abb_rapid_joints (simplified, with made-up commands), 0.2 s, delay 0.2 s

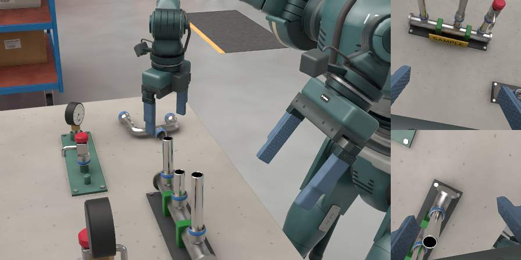R joints 118 41 -120 108 -75 77 -55, 435 -193 181, -1 -7 -100, -91 -42 4, 100. L joints 118 67 -102 107 -91 67 -153, 531 300 315, 57 -15 -80, -26 -97 0, 110. Torso joints 388. Base. Camera 954 764 669, -48 -77 -43, -85 52 1
T_ROB_R: MoveAbsJ [117.7,40.5,-120.3,108.0,-74.8,77.3,-55.1], v10, fine, tool0;
T_ROB_R: g_MoveTo 100.3;
T_ROB_L: MoveAbsJ [117.9,67.2,-101.6,107.2,-91.4,67.4,-153.1], v10, fine, tool0;
T_ROB_L: g_MoveTo 110.0;
Set_torso [387.8];
Set_base [0.0,0.0,0.0];

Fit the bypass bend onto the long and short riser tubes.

T_ROB_R: MoveAbsJ [117.8,53.1,-125.3,117.9,-85.9,83.0,-42.3], v300, fine, tool0;
Set_base [-0.1,0.0,0.0];
